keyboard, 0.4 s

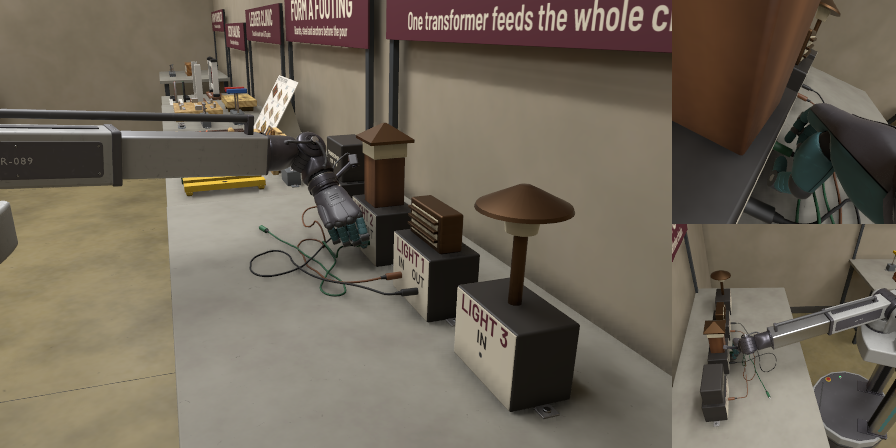R 44 428 1090, 32 95 2, 29 -7 -95, 8, tips 17 28 104, 18 67 106, 7 35 83, -9 31 77, -18 32 69. Base. Camera 1309, -1 33 95, 100 2 0

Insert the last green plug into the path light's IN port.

> a3 r11 middle 0 1 2
